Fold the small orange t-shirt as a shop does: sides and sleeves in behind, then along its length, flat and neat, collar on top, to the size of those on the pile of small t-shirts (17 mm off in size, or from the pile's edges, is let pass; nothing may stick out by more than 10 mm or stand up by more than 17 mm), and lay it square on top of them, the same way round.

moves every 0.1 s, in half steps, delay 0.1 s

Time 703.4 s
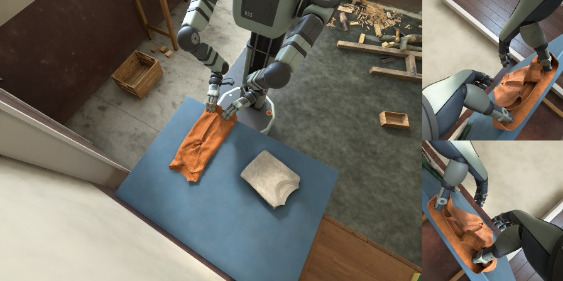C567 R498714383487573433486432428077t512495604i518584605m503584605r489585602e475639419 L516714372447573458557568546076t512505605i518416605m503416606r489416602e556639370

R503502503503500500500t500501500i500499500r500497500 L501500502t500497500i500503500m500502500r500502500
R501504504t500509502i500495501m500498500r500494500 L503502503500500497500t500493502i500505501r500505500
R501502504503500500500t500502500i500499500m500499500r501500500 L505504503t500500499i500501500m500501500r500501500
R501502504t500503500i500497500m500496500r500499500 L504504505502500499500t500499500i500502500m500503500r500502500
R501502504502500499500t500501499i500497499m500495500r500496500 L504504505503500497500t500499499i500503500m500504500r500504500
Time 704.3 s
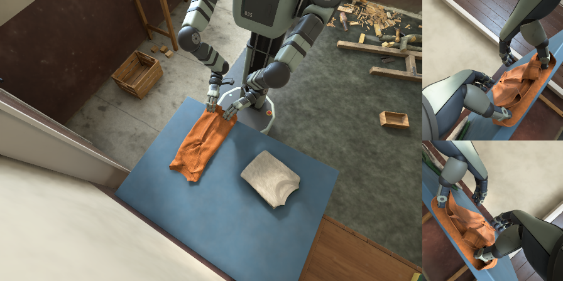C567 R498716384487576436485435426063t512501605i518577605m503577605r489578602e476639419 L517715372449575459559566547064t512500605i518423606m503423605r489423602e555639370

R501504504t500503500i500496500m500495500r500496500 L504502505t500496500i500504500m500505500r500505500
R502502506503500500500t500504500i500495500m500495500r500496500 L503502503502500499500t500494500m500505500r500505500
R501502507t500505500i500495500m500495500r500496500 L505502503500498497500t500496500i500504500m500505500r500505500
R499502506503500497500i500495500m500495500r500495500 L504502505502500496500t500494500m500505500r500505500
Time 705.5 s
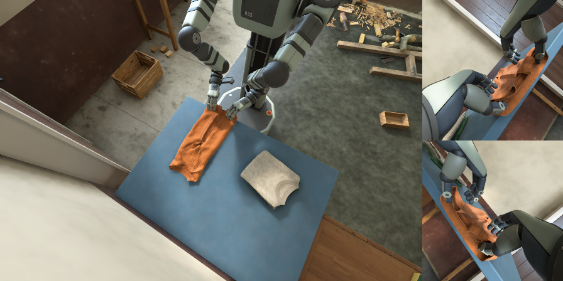C567 R498718387488579440485439422031t513515605i518559605m503559606r489561602e476639418 L519718374453580462562561550030t513483605i517440606m504442606r489441602e555638371

R501502504t500506500i500495500m500495500r500494500 L505502503503500497500t500494500i500506500m500505500r500504500
R501502507502500499500t500506500i500495500m500496500r500495500 L504502505t500494500m500504500r500504500
R501502507504500499500t500506500i500495500m500495500r500495500 L504502505t500494500i500505500m500505500r500505500
Rt500506500i500496500m500496500r500495500 L505502506500500497500t500494499i500504499r500504500
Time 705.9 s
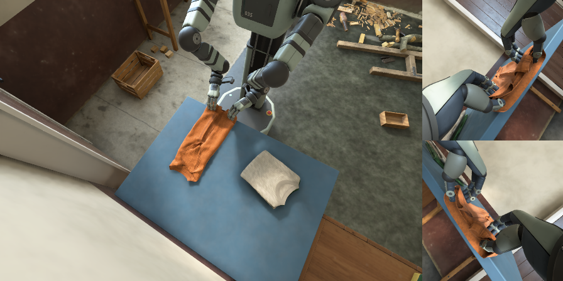C567 R498719387488581442484441421018t513522605i518553606m503553606r489553603e476639418 L520719374454581463563559551017t513477605i517447606m504447606r489447602e554638371

R501502504t500506500i500496500m500495500r500495500 L504502505502500496500t500494498i500505498m500502499r500505500
R502502506t500506500i500494500m500494500r500494500 L503500503t502480492i500512495m500506497r500507500
Rt500506500i500494500m500494500r500494500 L504500505t504469484i499518492m500510495
Rt500506499i500493499m500494499r500494499 Lt505468481i499519491m500510495
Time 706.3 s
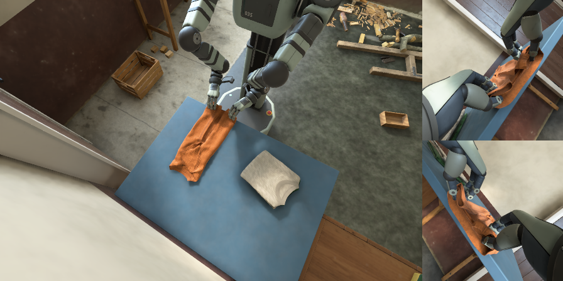C567 R498720388489582443484442420006t513529605i518547606m503547606r489547603e476639418 L520719374455582464564557551002t513468603i518454604m504452604r489453603e554638371

Rt499507499i500493498m500493499r500494499
Rt499508499i500493498r500495500 Lt504468481i498521490m501509496r500501500
Rt501516495i499491497m501495497 Lt505468480i499522489r500502500
Rt503531485i497482492m501490494 Li499523489m501510496
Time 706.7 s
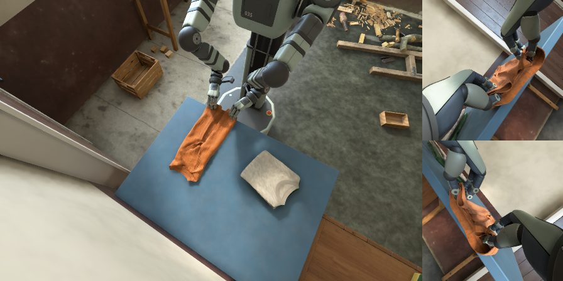C567 R498720388489582443484442420001t513530606i518543606m503543607r489541602e476639418 L520720375455582464564557551000t513466603i517453605m502454604r489457602e554638371

Rt506543473i496475486m502485491 Lt505467479r500502500
Ri496475486 Lm502510495
Lt505466479i498524488m502510495r500502500
hold
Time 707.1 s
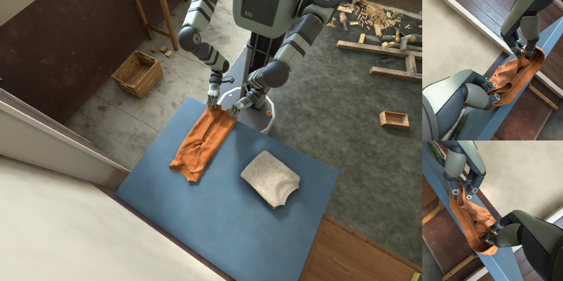C567 R498720388489582443484442420000t513533605i518543606m502541605r489538602e476639418 L520720375455582464564557551000t513467603i518454605m502455604r489459603e554638371

Lm501511495
Lt505465478i498524487
Lr500501500
Lm499511494
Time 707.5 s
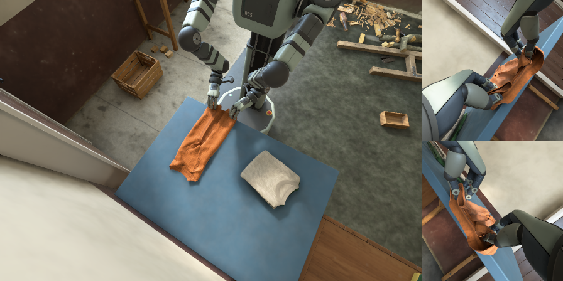C567 R498720388489582443484442420000t513533605i518543606m502541606r489538602e476639418 L520720375455582464564557551000t514467603i518454606m505455605r489460603e554638371

hold
hold
hold
hold
hold
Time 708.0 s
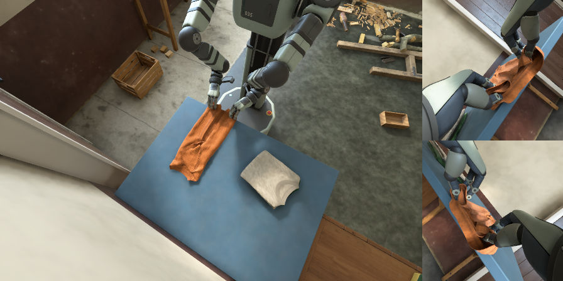C567 R498720388489582443484442420000t513533605i518543606m502541606r489538602e476639418 L520720375455582464564557551000t514467603i518454606m507455605r489461603e554638371

hold
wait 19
Le491492505
Le479482509
Le470474514
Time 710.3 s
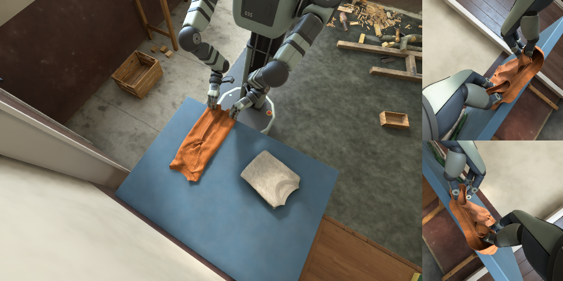C567 R498720388489582443484442420000t513533605i518543606m502541606r489538602e476639418 L521720375455582464564557551000t514467603i518454606m507455605r489461603e554638371

Le467472516
Le468474518
Le469476519
L501500502e471482521
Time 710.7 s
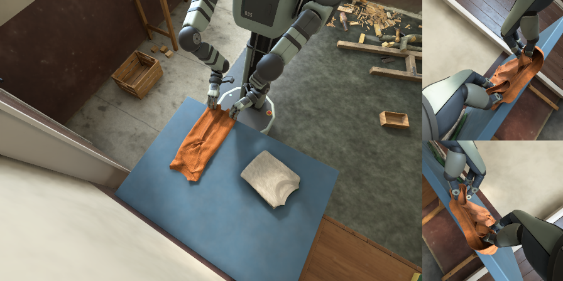C567 R498720388489582443484442420000t513533605i518543606m502541606r489538602e476639418 L520720375455582464564557551000t514467603i518454606m507455605r489461603e549633374

Le475486520
Le476488522
Le478486520
Le476490524
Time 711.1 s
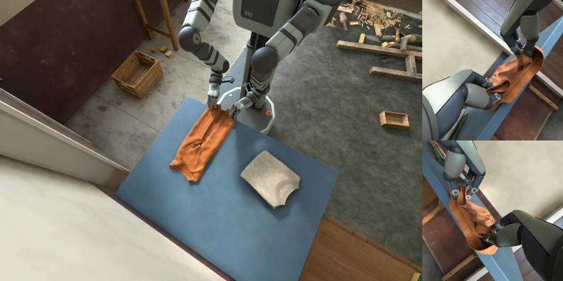C567 R498719388489582443484442420000t513533605i518543606m502541606r489538602e476639418 L520720375455582464564557551000t514467603i518454606m507455605r489461603e544629378

Le479496525
hold
Re516482487
Re523468484
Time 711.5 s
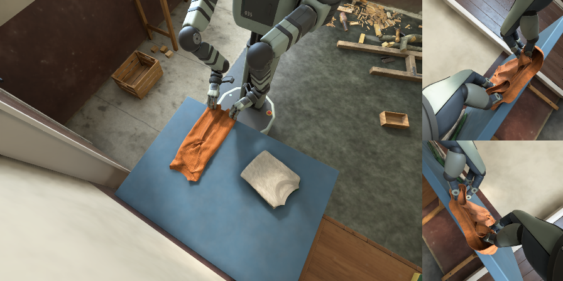C567 R498720388489582443484442420000t513533605i518543606m502541606r489538602e476639418 L520720375456582464564557551000t514467603i518454606m507455605r489461603e540628382

Re525470483
Re524474486 L501498502
R501498502e526474487
Re524478488
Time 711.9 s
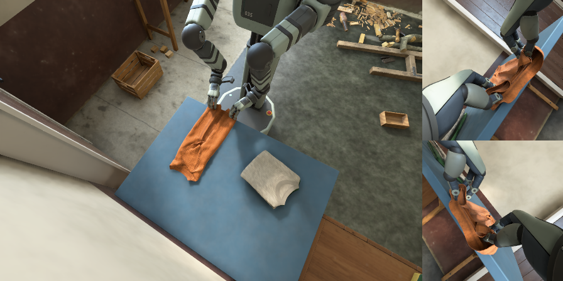C567 R498720388489582443484442420000t513533605i518543606m502541606r489538602e481634415 L520720375455582464564557551000t514467603i518454606m507455605r489461603e540628382

Re528480487
R501498502e525482490
Re524486491
R500498500e524486491 L501498502
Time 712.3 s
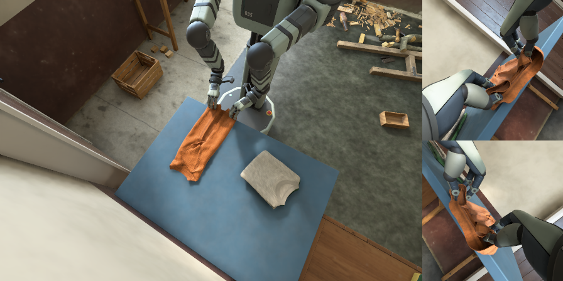C567 R498719389489582444484442420000t513533605i518543606m502541606r489538602e486630413 L520720375455582464564557551000t514467603i518454606m507455605r489461603e540628382

R499494498502500499500 L500494500502500499500
R496488495504500499500 L499488496
R495482494 L497482493503500497500
R495478494503500500500 L495478491
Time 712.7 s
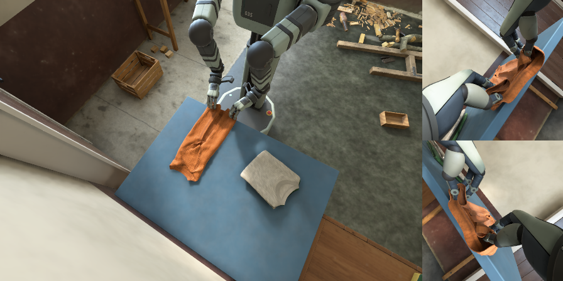C567 R498718388489583445484444419000t513533605i518543606m502541606r489538602e489627411 L520718374456583465564556552000t514467603i518454606m507455605r489461603e540627382

R494476492504500499500 L495476491502500496500
R492478491 L495478491
R491478489 L496478488503500497500
R493478488504500499500 L494478487503500497500
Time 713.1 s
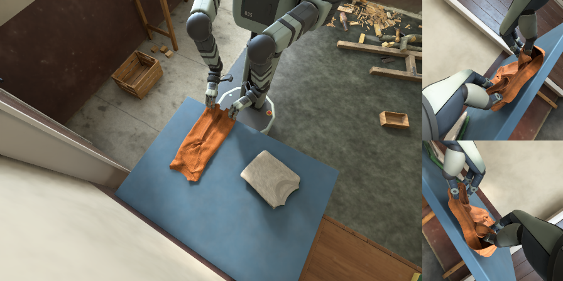C567 R496714386489584447484446418000t513533605i518543606m502541606r489538602e488621411 L519714372458584466566554553000t514467603i518454606m507455605r489461603e540620381

R492478486506500498500 L492478483502500496500
R490478485507500499500 L491478482503500495500
R489478483507500499500 L491478482505500493500
R486478480507500499500 L489478480505500493500
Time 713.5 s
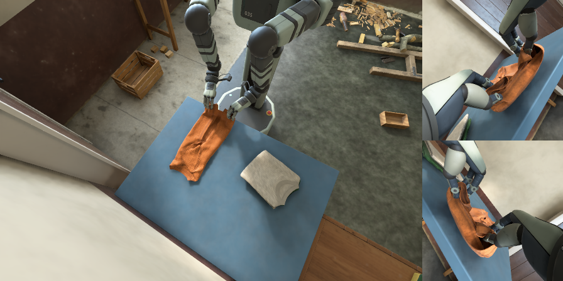C567 R494710383490586451483450415000t513533605i518543606m502541606r489538602e487613411 L517710368460586468567551554000t514467603i518454606m507455605r489461603e540613382

R484480480506500498500 L490480478503500495500
R485480479506500498500 L488482476503500495500
R487482477507500499500 L487482477503500495500
R486482476507500499500e493470508 L486482476505500493500e509470498
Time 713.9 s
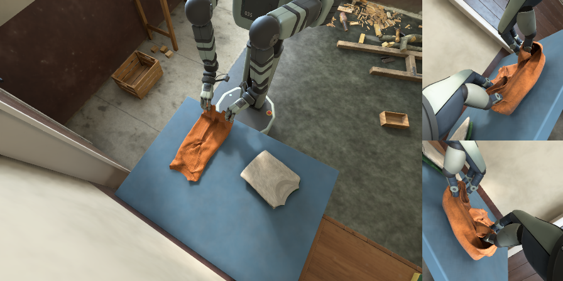C567 R491706378491589455483454413000t513533605i518543606m502541606r489538602e489606412 L514706363464589471569546555000t514467603i518454606m507455605r489461603e539606383

R486484476507500499500e489474509 L486484476505500493500e515474490
R481486474507500499500e486478508 L484486474505500493500e521476485
R483488473507500499500e480482511 L483488473503500495500e526480479
R483488473507500499500e470484514 L483488470503500495500e533482471
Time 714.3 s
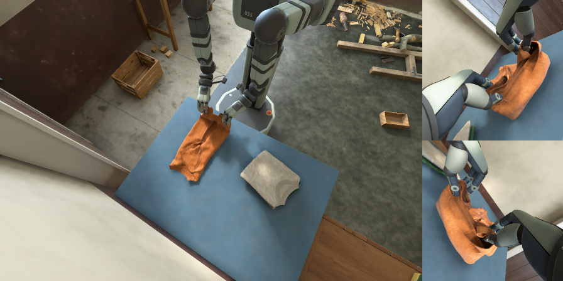C567 R487703373492591460482459411000t513533605i518543606m502541606r489538602e487600414 L511703358468591474571541557000t514467603i518454606m507455605r489461603e542600382

R483488473506500498500e464488516 L485488471503500495500e536486468
R484490474506500498500e464490516 L484488474506500495500e536488471
R487490477507500499500e476492512 L486490480506500495500e530490476
R489492483507500499500 L490492485503500495500e522494482
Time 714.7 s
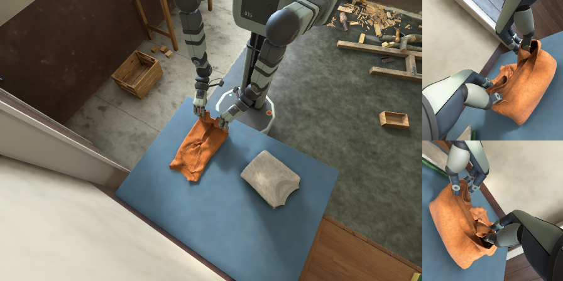C567 R484701367493593464482463409000t513533605i518543606m502541606r489538602e481597417 L508701352472593477573536558000t514467603i518454606m507455605r489461603e549596376

R495494494 L495496491e512498490
hold
R501498502 L501498502
hold
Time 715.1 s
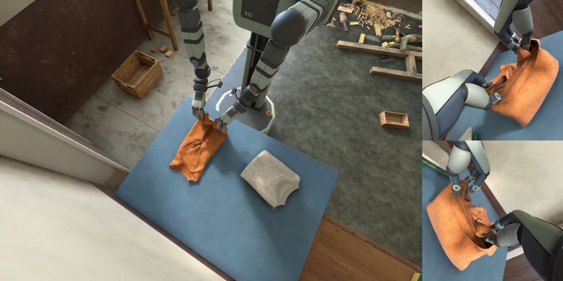C567 R483701365493594467482466408000t513533605i518543606m502541606r489538602e479595418 L506701350473594478573534559000t515467603i518454606m507455605r489461603e552595374

hold
hold
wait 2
B502500500
B510500500
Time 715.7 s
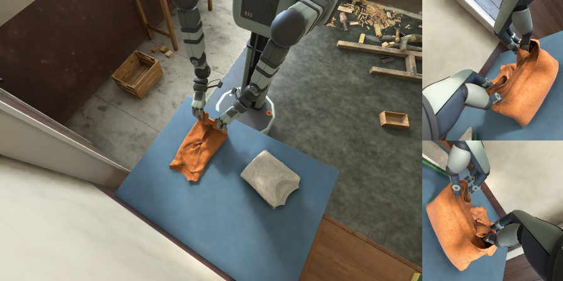C567 R483701365493594466482466408000t513533605i518543606m502541606r489538602e479595418 L506701350473594478573535559000t514467603i518454606m507455605r489461603e552595374

B522500500
B533500500
L497504493502500499500 B540500500
B545500500
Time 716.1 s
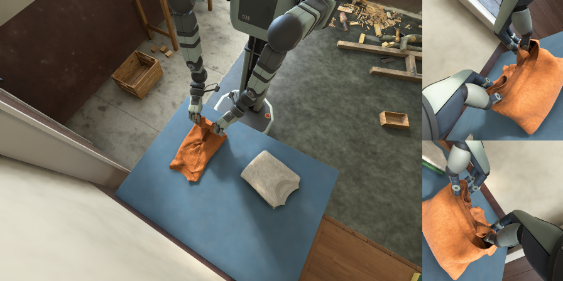C567 R478700357493594466482465408000t513533605i518543606m502541606r489538602e475596411 L502700342473594478573535559000t514467603i518454606m507455605r489461603e548595367

B546500500
B542500501
B533500501
B522500500
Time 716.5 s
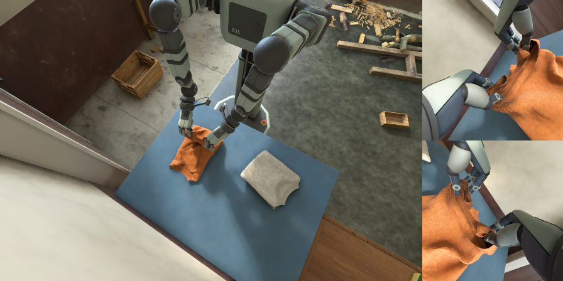C567 R468701340494594467482466408000t513533605i518543606m502541606r489538602e466595395 L492701325474594479573534559000t515467603i518454606m507455605r489461603e539595351

B511500500
hold
hold
hold
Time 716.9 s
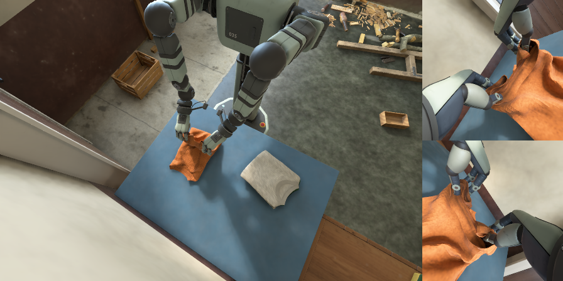C567 R466700337493594466482466408000t513533605i518543606m502541606r489538602e463595390 L490700323474594478573534559000t514467603i518454606m507455605r489461603e536594346

hold
hold
hold
hold
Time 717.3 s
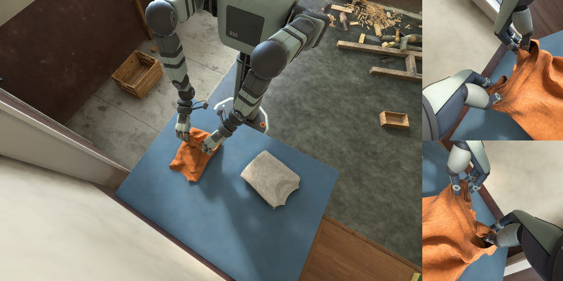C567 R466701337493594466482466408000t513533605i519543606m502541606r489538602e463595390 L490701322474594478573534559000t514467603i518454606m507455605r489461603e536595346

hold
hold
hold
hold
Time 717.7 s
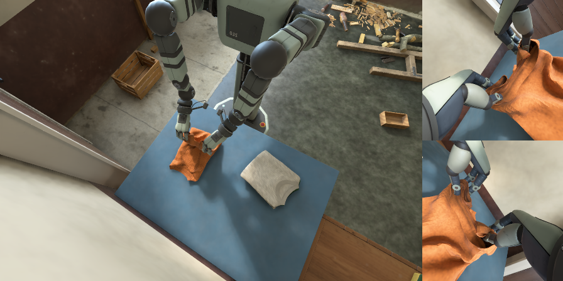C567 R467700337493594466482466408000t513533605i519543606m502541606r489538602e463595390 L490700323474594478573534559000t514467603i518454606m507455605r489461603e536595346

R495500497504498499500 L499500496502502496500
R491500492509498498500 L497500490507504492500
R486498488512496498500 L495498484508504491500
R484498487512496498500 L494496479508504491500
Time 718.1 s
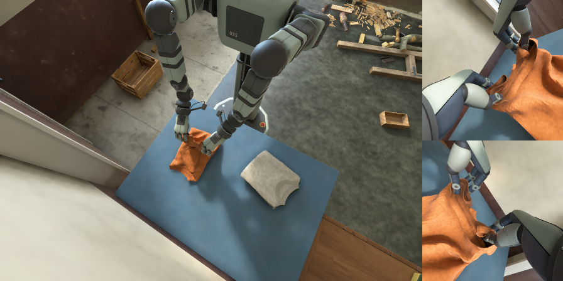C567 R465701336495595470483470406000t513533605i519543606m502541606r489538602e463595390 L489701321476595482575530559000t515467603i518454606m507455605r489461603e536594346

R480498485512496498500 L492498478507504489500
R480498485513498500500 L494498477507504489500
R482498484513498500500 L494498479507502489500
R483500485513496500500 L494498479507502489500
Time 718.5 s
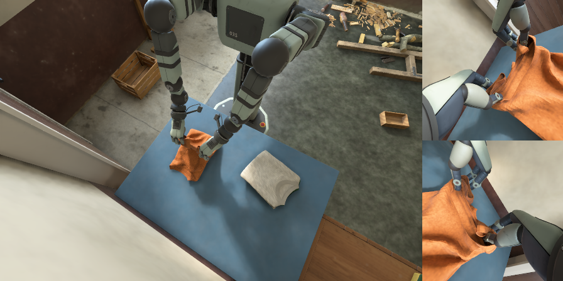C567 R462701333496598478484478404000t513534605i519543606m502541606r489538602e462593391 L488701317482598487579522558000t515467603i518454606m507455605r489461603e537593346

R484502487514496499500 L493502482507504489500
R486504486514496499500 L493506482507504489500
R486510486514498499500 L495510484507502489500
R487514487513498500500 L493512482507502487500
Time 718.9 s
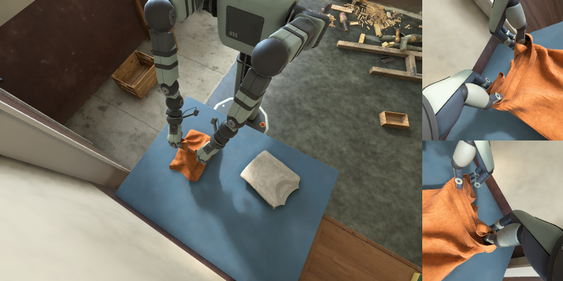C567 R459702329499599487487487402000t513534605i519543606m502541606r489538602e462594391 L486702313489599493581513557000t515467603i518454606m507455605r489461603e537593346

R487516487513496500500 L493516482507502487500
R488516489513496500500 L495516484506504488500
R488518489516496500500 L496518485507504489500
R490518490516498500500i496474485 L496516485508502488500
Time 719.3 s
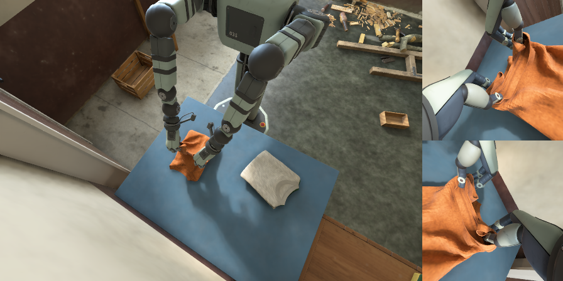C567 R457705326500600497489497401000t513534605i519543606m502541606r489538602e462597390 L484705310497600498583503555000t515467603i518454606m507455605r489461603e535597346

R491514492514498499500 L498514488507502487500
R492510493513498500500 L500510490506502488500
R494506499508498501500 L502506496
L504502499
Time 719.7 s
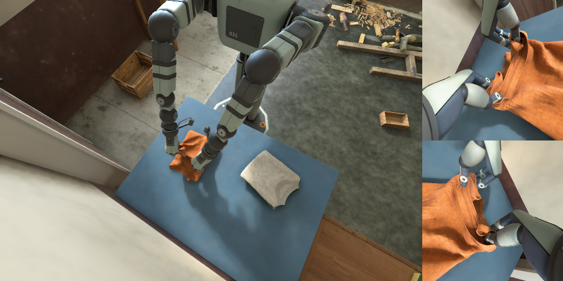C567 R456708324501600506491506401000t513534605i519543606m502541606r489538602e463601388 L482708308505600504584494554000t515467603i518454606m507455605r489461603e534601346

hold
hold
hold
R495500504
hold
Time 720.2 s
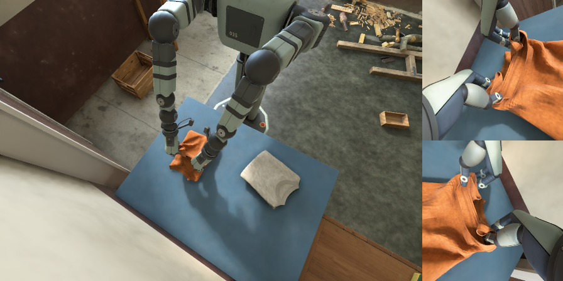C567 R456708324501600507491507401000t513534605i519543606m502541606r489538602e463602388 L482708308505600504584493554000t515467603i518454606m507455605r489461603e534601346

hold
R496504501503500500500 L502502496502500496500
R493508498506500501500 L499506493503502495500
R492514493508498501500 L497512490503502495500
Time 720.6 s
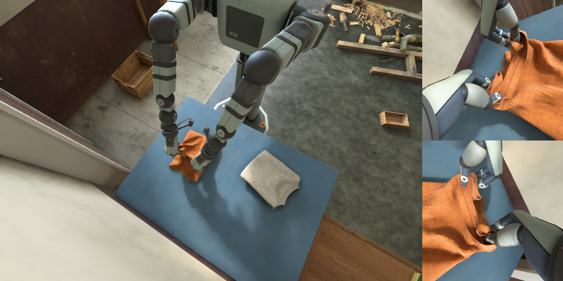C567 R456709323501600508491508401000t513534605i519543606m502541606r489538602e463602388 L482708308507600505584492554000t515467603i518454606m507455605r489461603e533602346

R491516492508498501500 L496514488503500495500
R491518489507498502500 L494516487502500493500
R491518489507500502500 L494516487502500493500
R491518489506500501500 L496516488502502493500
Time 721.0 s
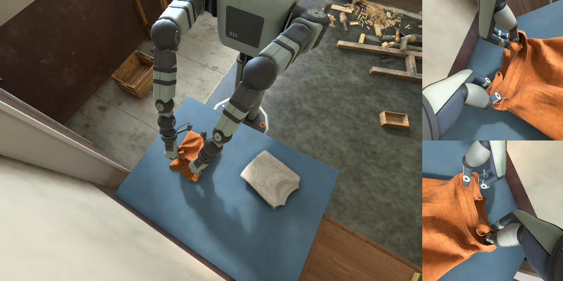C567 R455712321501599513492513401000t513534605i519544606m502541606r489538602e463607387 L480711305511599507584487553000t515467603i518454606m507455605r489461603e533606345

R491516489507498499500 L496514488503502495500
R492516493507498499500 L497512490503500495500
R495512497506500501500 L498508491503500495500
R497506500504500502500 L502504496502500496500
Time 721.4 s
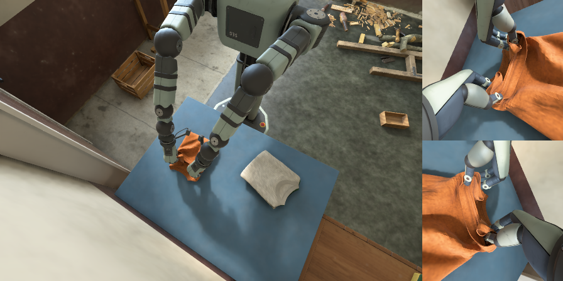C567 R453715318502598518493518402000t513534605i519544606m502541606r489538602e464614386 L479714303515598510584482552000t515467603i518454606m507455605r489461603e532612345

hold
hold
L504500502
hold
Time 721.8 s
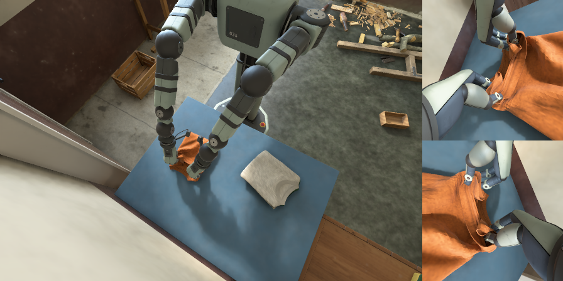C567 R453716318502598519493519402000t513534605i519544606m502541606r489538602e464616386 L479715303516598510584481551000t515467603i518454606m507455605r489461603e532614345

Rt505538475 Lt503466479
R498500504497500500500t504530483i497480490m502492494r500502500 L504500502497500503500t501472486i499518491m497508496r500498500
R499498506493500501500t501515494i498490496m501497497r500503500 L505498503497498505500t499488496i499507496m497503498r500493500
R501496507491502502500t499499499i499503499m500504499r500509501 L505496503495498507500t498502500i500498499m497496500r500490500
R501494507491502502500t499500500i499499499m499502500r500505500 L505496503495498507500t498503501i501500499m499498500r500493500
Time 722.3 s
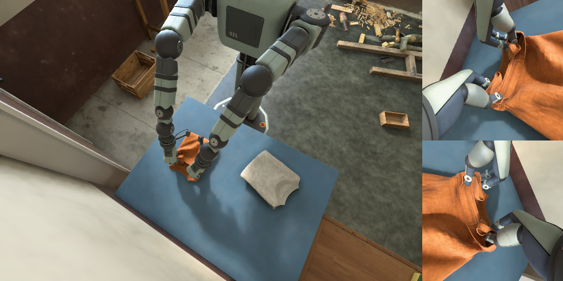C567 R453716318502599517493517402000t514535605i519545606m504542606r489540602e464615386 L479715303514599509584483552000t515466604i516453606m505455605r489459602e532613345

R502496506491502502500t498497500i499501498m500505500r500506499 L505496503495500507500t497507501i501497499m499494500r500493500
R504496505492500499500i499499498r500502499 L504496505495500507500i501498500m499497500r500497500
R505496506492500499500t499495499i500503498m500506499r500505500 L502496506495498509500t499506500i500495500m499495500r500495500
R504494505491502502500t499497499i500501499m500502499r500502500 L501498507496498508500t500502500i500498500m500498500r500498500
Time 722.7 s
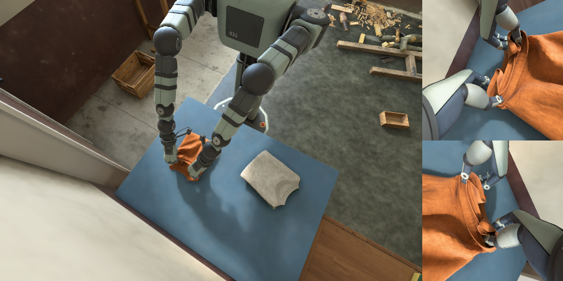C567 R454715318501599511491511401003t512531605i517547605m503547605r489547602e463613386 L479714303510599506584489553009t512472604i518450605m503450605r489450602e532611345

R507496505491502502500t500495500i500505500m500503500r500504500 L501498507496498508500t500504500i500496500m500496500r500496500
R507498505490502500500t500497500i500504501m500502500r500504500 L501496507493498508500t500502500i500498500m500498500
R507498505490502500500t501495500i500506501m500506500r500507500 L503496507493498508500t500504500i500496500m500496500r500496500
R507498505490502500500t501498500i500503501m500503500r500503500 L502498509493498508500t500502500i500498500m500498500r500498500
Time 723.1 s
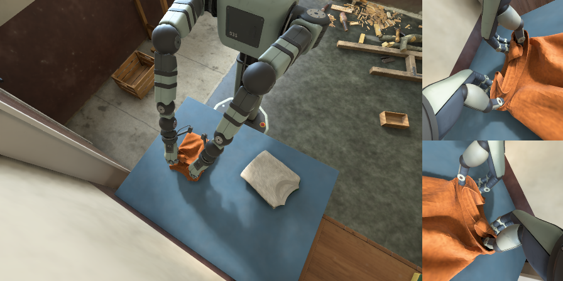C567 R454715319500600504490504401012t512527604i517551604m503551605r489551602e463611387 L479714304504600502584496555017t512475604i518446605m503446605r489446602e533610344

R507498505490502500500t500495500i500505500m500505500r500505500 L502498509495498509500t501504500i500496500m500496500r500496500
R505498503490504500500t500498500i500502500m500502500r500502500 L502498509496498508500t501502500i500498500m500498500r500498500
R505498503490504500500t500495500i500505500m500505500r500505500 L502498506495498507500t500504500i500496500m500496500r500496500
R505498503491502502500t500495500i500504500m500505500r500504500 L501500504493498508500t500503500
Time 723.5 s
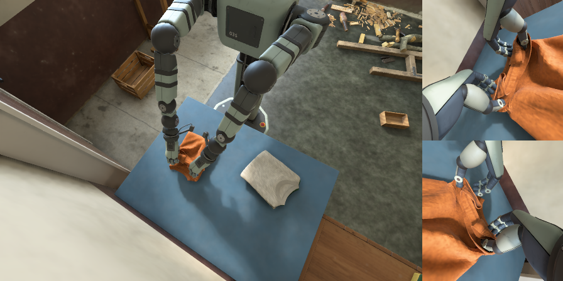C567 R455715319500600497488497401021t512523604i517556605m503556605r489557602e462610387 L479714305498600499583503556024t513479604i518442605m503442605r489442602e533609344

R503498500494500502500 L498500501
R500500497496500501500 L497500500498500504500
R498502491r500501500 L495500494
R494502487497500500500 L491502489498500501500
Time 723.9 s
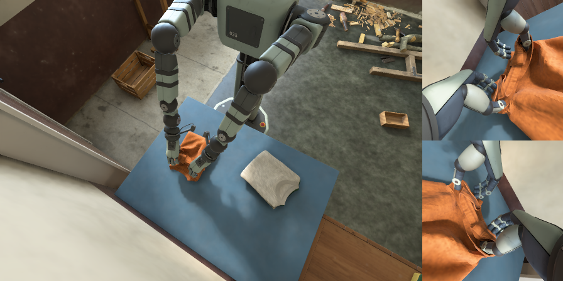C567 R456715319499600493487493401029t512519604i517560605m503561605r489561602e462610387 L478714305494600496582508556029t513481604i518439605m503440605r489439603e533609344

R492502483 L490502485498500501500
R490502485497500500500 L489500483498500504500
R492502483496500501500 L490500485
R493502485 L490500485
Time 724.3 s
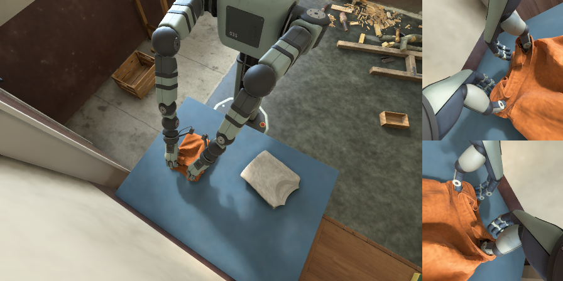C567 R454716315499600491487491401030t512518604i517560605m503561605r489561602e462614387 L476715301492600495582509556029t513482604i518439605m503440605r489439603e534612344

R493502485 L490500485498500501500
R490500485 L490502485
R490502485 L492502486
R490500485 L492500486
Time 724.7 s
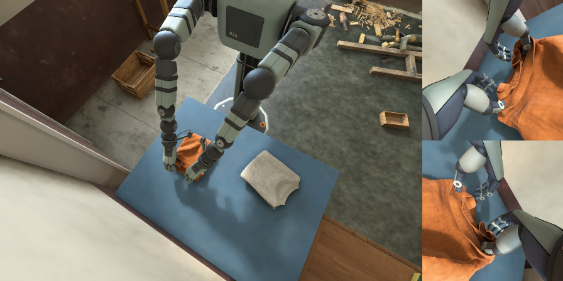C567 R452716311499599490487490401030t512518604i517560605m503561605r489561602e462617386 L474715298491599494582511556029t513482604i518439605m503440605r489439603e534616343

R492500486 L490500485
R492498486 L490500485
R492498486 L493500485
R492498486 L493498485
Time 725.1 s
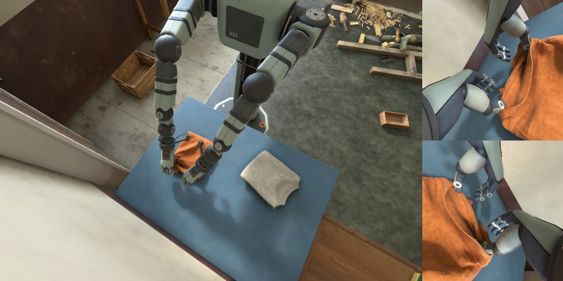C567 R450717308499599490487490401030t513518604i517560605m503561605r489561602e462621387 L471716294491599494582510556029t513482604i518439605m503440605r489439603e534620343

R492498486 L492498486
R493498488 L493498488
R494496489 L492498491
R495496494t500499500i500501500r500501500 L495498494t500501500i500499500m500499500r500499500
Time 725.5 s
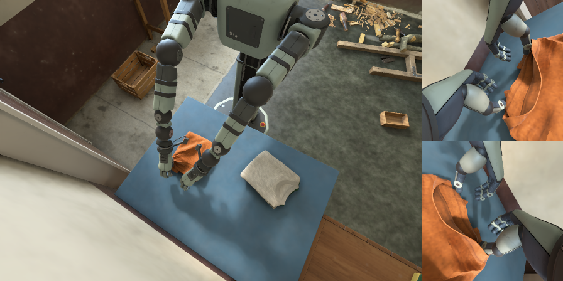C567 R448717304499599490487490401030t513518604i517560605m503561605r489561602e462625387 L470716291491599494582511556029t513482604i518439605m503440605r489439603e534624343

R497492497 L497492497
R498484501i500502500m500501500r500501500 L502486499t500502500m500499500r500498500
R500474503 L503474500
R500466503t500498500m500502500r500501500 L504468502t500502500i500499500m500498500
